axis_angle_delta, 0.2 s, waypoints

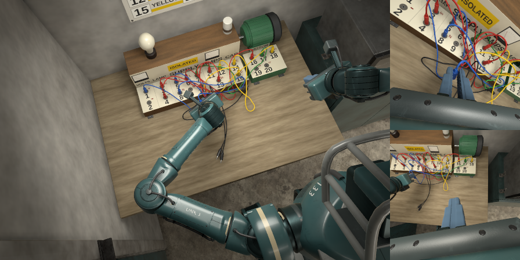R 400 -41 1260, 53 8 -84, 26 -96 8, 0. L 555 238 993, 61 1 -79, 29 -93 21, 11. Base. Camera 80 329 2051, 34 -3 -94, -30 -95 -8

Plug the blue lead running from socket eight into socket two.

right position: 0.0 0.0 0.0
left position: 1.5 5.4 0.0; rotation: 0.78 -0.56 -0.27 14.9; gripper: 0.0
base: 0.0 0.0 0.0
